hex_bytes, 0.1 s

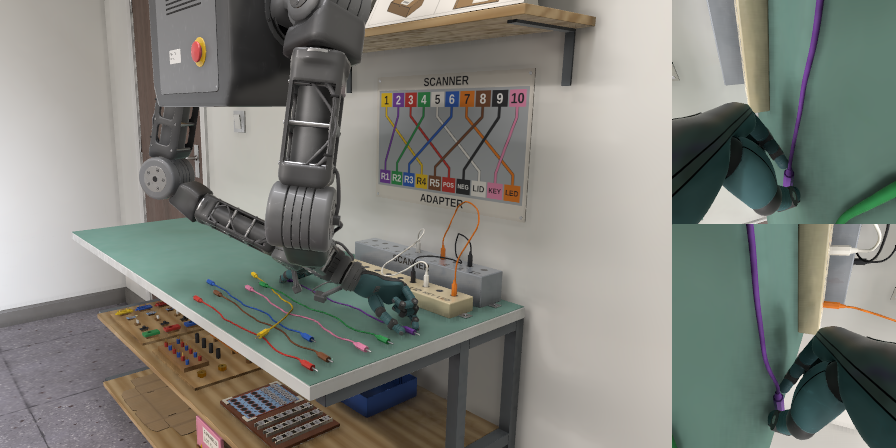R 145 434 1076, 46 57 -68, 83 0 56, 12, tips 14 28 124, 15 66 125, 7 44 74, -10 40 66. L -120 434 1407, -54 56 62, -76 0 -65, 12, tips 14 -27 124, 15 -66 125, 6 -44 74, -10 -40 66. Base. Camera 444, 0 20 98, 100 0 0

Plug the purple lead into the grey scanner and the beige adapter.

800800800800800800EFA800800800800800800800800800800800800800800800800800800F1E800800800800800800800800800800800800800800800
